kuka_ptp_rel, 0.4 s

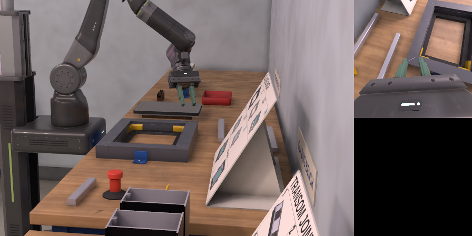R joints -4 31 95 127 -53 104, 526 -70 108, 25 -62 -74, -92 -39 1, 30. Torso joints 413. Base. Camera 731 -1943 495, -13 96 -23, 99 13 1

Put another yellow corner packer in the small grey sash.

PTP_REL {A1 -2.31, A2 6.37, A3 -10.54, A4 1.16, A5 3.50, A6 -10.34}
